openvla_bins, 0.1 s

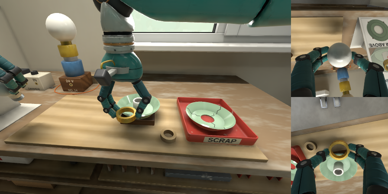R -51 37 312, 0 87 49, -98 -10 18, 45, tips 0 -33 146, 12 29 146, -12 28 146. L -348 -33 293, -11 60 79, -98 -19 1, 51, tips 0 35 145, 12 -33 146, -12 -33 146. Base. Head 9 29. Camera 277, 0 -87 -49

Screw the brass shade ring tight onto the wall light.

130 124 133 128 94 109 60 128 128 128 128 128 128 128 128 128 128 128 128 128 128 128 73 128 128 128 128 128 128 128 128 128 128 128 128 128 128
